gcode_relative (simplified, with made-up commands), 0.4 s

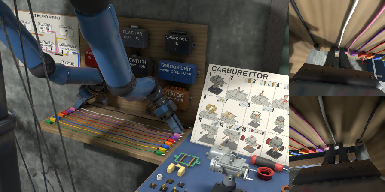R 576 -281 19, 0 -64 -76, 100 -1 0, 16. L 577 240 18, 1 64 -76, -100 2 0, 17. Base. Camera -676 -776 677, 83 44 -36, 47 -88 2

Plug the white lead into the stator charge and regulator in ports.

T1 G91 G1 X-0.6 Y-0.2 Z0.2 A0.4 B0.1 C0.0 S0.3
T2 G91 G1 X-0.3 Y0.1 Z0.4 A0.0 B0.0 C0.0 S0.2
